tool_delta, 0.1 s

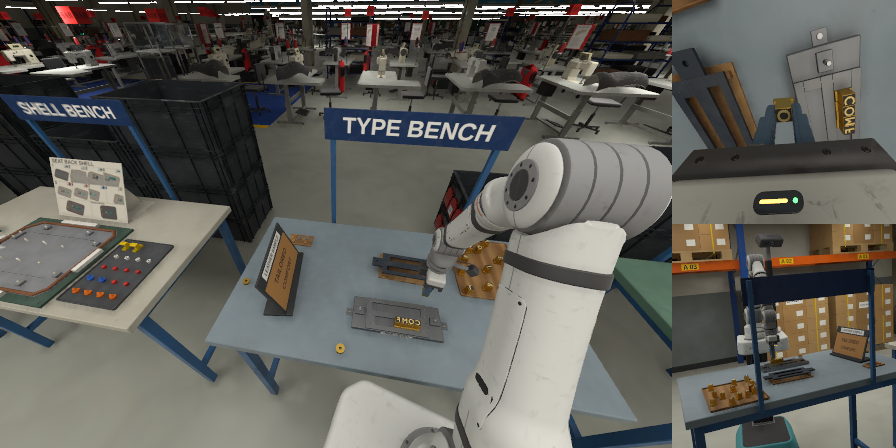R 300 656 412, 1 100 1, -32 1 -95, 19. Base. Head 23 42. Camera 753, 0 67 74, 100 0 0

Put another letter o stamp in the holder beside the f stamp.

R458548500499499492481 B500500500
